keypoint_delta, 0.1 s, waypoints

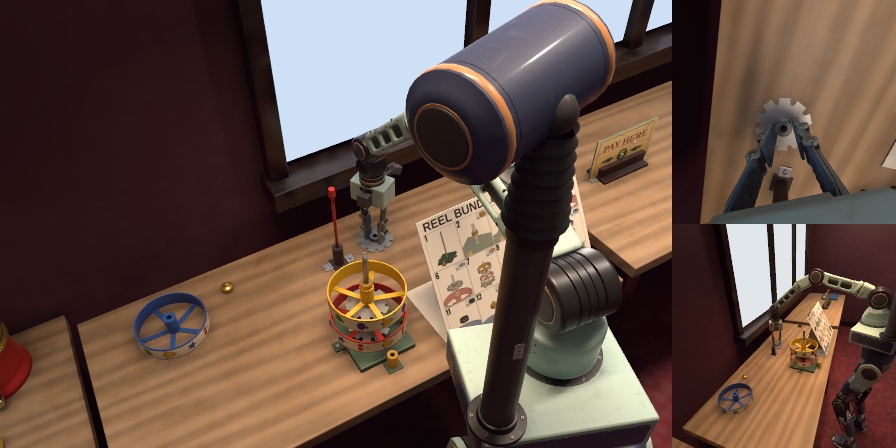R 16 1141 1182, 0 100 0, 84 0 -54, 27. Base. Camera 1166, -5 68 73, 100 7 0

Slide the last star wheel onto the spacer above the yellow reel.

R501490499521500486478500515 B500500500
